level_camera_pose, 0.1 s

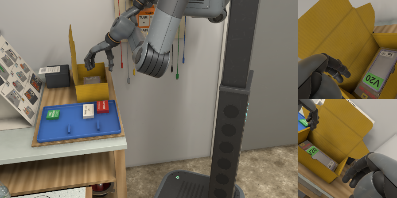R -109 449 1521, 0 100 -1, -98 0 -19, 36, tips 16 21 124, 26 73 125, 6 73 124, -15 73 121. L -212 521 1275, -5 100 1, 96 5 -26, 68, tips 17 -6 124, 27 -89 125, 6 -90 125, -17 -92 121. Base. Camera 1490, 0 47 88, 100 1 0
R473612630500600499402500481036t500500500i500500500m500500500r500500500 L447630569495600501596505474068t500500500i500500500m500500500r500500500 B500500500

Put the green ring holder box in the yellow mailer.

R473612630500600500402500481036r500501500 L449625558496600500589503454073t500503500i500499500m500499500
